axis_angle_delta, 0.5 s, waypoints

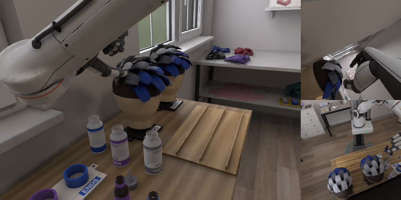R 696 167 327, 12 -86 -50, 59 -35 73, 35, tips 21 28 176, 21 106 178, 9 62 99, -14 58 90, -30 56 82. Base. Camera 220 517 449, 66 -64 -39, -71 -71 -4

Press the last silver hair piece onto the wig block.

position: -2.7 -0.1 2.2; rotation: -0.06 0.39 -0.92 0.7; gripper: 5.2; thumb: -0.1 -1.1 0.0; index: 0.0 1.1 0.0; middle: -0.1 0.0 0.6; ring: 0.0 0.0 0.4; little: 0.0 0.0 0.3
base: 0.0 0.0 0.0
